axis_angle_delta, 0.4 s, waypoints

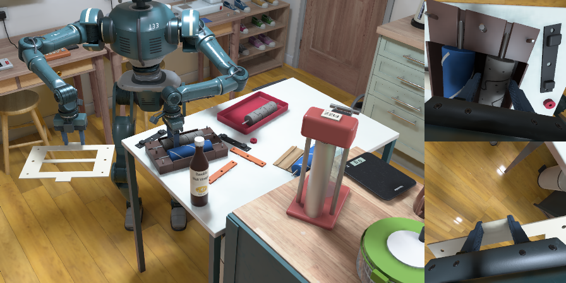R 546 -210 109, 1 0 -100, -5 100 0, 49. L 440 150 51, -1 0 -100, -91 -43 1, 59. Base. Camera 1941 279 1099, -82 2 -57, 1 100 2

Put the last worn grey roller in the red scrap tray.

right position: 0.0 0.0 0.1; rotation: 0.05 -1.00 -0.01 0.3; gripper: 3.9
left position: 0.0 0.0 -0.9; rotation: -0.51 -0.78 -0.35 0.1
base: 0.0 0.0 0.0
